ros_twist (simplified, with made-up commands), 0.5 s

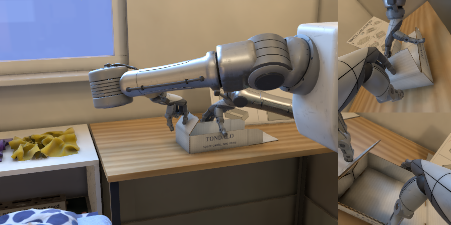R 657 125 810, -9 25 -96, 100 4 -8, 104, tips 6 -36 117, 25 136 119, 6 134 120, -11 136 115. L 641 268 861, 17 -15 -97, -40 89 -21, 27, tips 14 -21 134, 17 -81 135, 7 -47 80, -11 -44 71. Base. Camera -709 713 1305, 92 -28 -27, -29 -96 -1

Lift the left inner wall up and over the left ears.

right_twist: {linear: {x: 0.000, y: 0.000, z: 0.000}, angular: {x: 0.00, y: 0.00, z: 0.00}}
right_gripper: {position: 0.104}
right_thumb: {thumb_x: 0.000, thumb_y: 0.001, thumb_z: 0.001}
right_index: {index_x: 0.000, index_y: 0.000, index_z: 0.000}
right_middle: {middle_x: 0.000, middle_y: 0.000, middle_z: 0.000}
right_ring: {ring_x: 0.000, ring_y: 0.000, ring_z: 0.000}
left_twist: {linear: {x: 0.014, y: -0.061, z: 0.008}, angular: {x: 0.40, y: -0.22, z: -0.41}}
left_gripper: {position: 0.021}
left_thumb: {thumb_x: 0.000, thumb_y: -0.009, thumb_z: -0.002}
left_index: {index_x: 0.000, index_y: 0.010, index_z: -0.001}
left_middle: {middle_x: 0.000, middle_y: 0.000, middle_z: 0.000}
left_ring: {ring_x: 0.000, ring_y: 0.000, ring_z: 0.000}
cmd_vel: {linear: {x: 0.000, y: 0.000}, angular: {z: 0.000}}
